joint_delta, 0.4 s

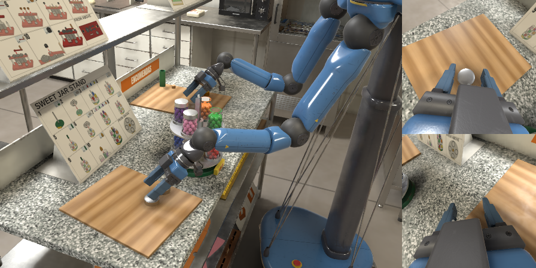R joints 0 12 101 28 -70 -34, 639 -118 954, 63 44 -64, 57 -82 0, 62. L joints 26 23 78 3 -54 -5, 676 497 912, 67 28 -68, 38 -92 0, 61. Torso joints 695. Base. Camera 459 1378 1623, 7 -87 -50, -99 -11 4

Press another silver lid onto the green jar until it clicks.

L502499492502509497500 B500500500
